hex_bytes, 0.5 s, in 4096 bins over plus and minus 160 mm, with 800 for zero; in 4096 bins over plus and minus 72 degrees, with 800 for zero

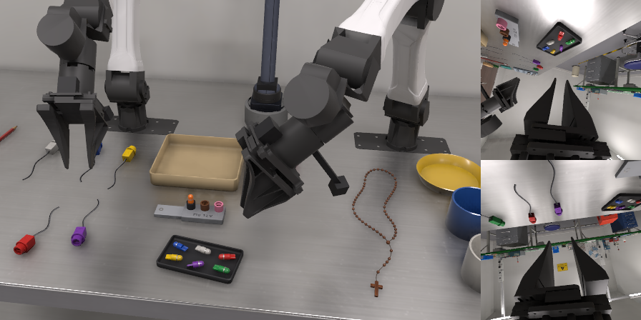R -265 480 712, 2 67 -75, 100 0 3, 36. L 16 475 589, -76 64 -14, 19 1 -98, 18. Camera 1393, 0 55 83, 100 -1 0

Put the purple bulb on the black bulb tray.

done
